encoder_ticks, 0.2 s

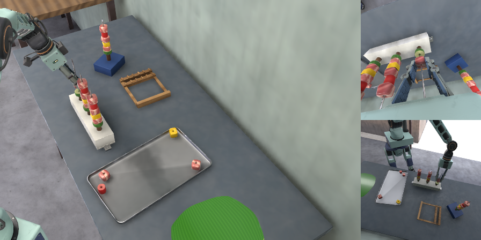R joints -11 50 16 77 -42 52 87, 665 145 145, 27 -25 -93, 65 76 -2, 29. Torso joints 377. Base. Camera -187 -550 1042, 65 22 -73, 33 -95 1
1921,2618,2234,2921,1567,2639,3040,29,377,0,0,2048

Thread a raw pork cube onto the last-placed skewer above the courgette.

1915,2636,2222,2930,1557,2611,3056,24,377,0,0,2048
